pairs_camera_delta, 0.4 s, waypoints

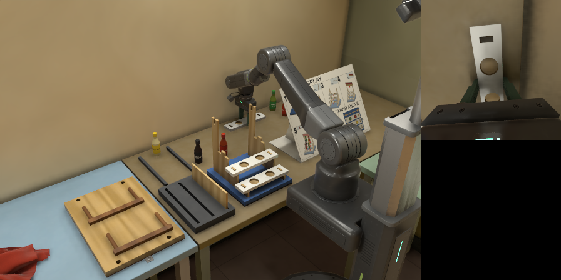R 172 -97 2067, 3 85 52, -57 -42 71, 52. Base. Camera 1844, -3 -85 -53

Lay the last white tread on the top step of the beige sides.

position x=-17 y=-51 z=-150 rotation rx=+0.1 ry=+0.0 rz=+0.0 grip=-10 | base forward=+0 left=+0 turn_left=+0.0
